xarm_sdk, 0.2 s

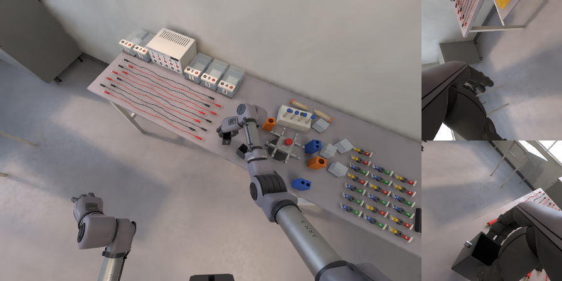R 557 -101 111, 0 0 -100, 9 100 0, 41, tips 15 19 124, 23 75 125, 5 75 125, -11 40 60, -27 37 55. L 189 449 262, -34 69 -63, -94 -21 27, 96, tips 15 12 123, 26 -105 124, 5 -106 125, -16 -106 122, -40 -102 103. Base. Camera 216 -2 916, 36 -1 -93, -3 -100 0
right.set_servo_cartesian([556.5, -100.5, 111.4, 179.9, 0.0, 174.7])
right.set_gripper_position(359)
right.move_thumb(14.5, 19.1, 124.2)
right.move_index(23.0, 74.6, 125.4)
right.move_middle(5.0, 74.8, 125.5)
right.move_ring(-11.4, 40.1, 60.5)
right.move_little(-27.1, 37.4, 55.2)
left.set_servo_cartesian([188.7, 448.6, 261.6, 156.6, 46.3, -94.5])
left.set_gripper_position(850)
left.move_thumb(15.0, 12.0, 123.1)
left.move_index(25.9, -105.5, 124.4)
left.move_middle(5.0, -106.2, 125.3)
left.move_ring(-16.1, -106.4, 121.7)
left.move_little(-39.7, -102.0, 103.2)
base.move(0.0, 0.0, 0.0)

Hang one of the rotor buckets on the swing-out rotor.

right.set_servo_cartesian([556.0, -118.5, 162.4, 179.9, 0.0, 172.7])
right.set_gripper_position(228)
right.move_thumb(16.2, 40.7, 119.4)
right.move_index(22.0, 63.2, 123.5)
right.move_middle(5.0, 63.1, 122.3)
right.move_ring(-11.4, 40.2, 58.4)
right.move_little(-27.1, 37.4, 54.3)
left.set_servo_cartesian([188.9, 448.6, 261.9, 156.7, 46.3, -94.5])
base.move(0.2, -0.1, 0.0)
